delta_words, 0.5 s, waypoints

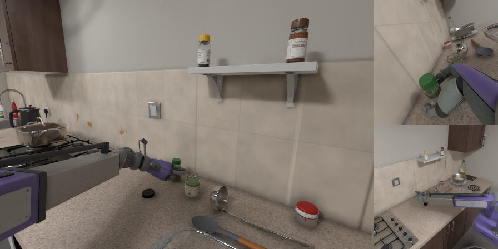R -46 377 769, 51 50 70, 81 0 -59, 62, tips 15 9 122, 23 86 123, 6 87 123, -8 31 78, -18 32 70. Camera 436, 0 22 98, 100 -1 0

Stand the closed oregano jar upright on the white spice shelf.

R right 1 away 1 tipaway 0 close 11t500505500i500492500m500493500r500499499l500500501
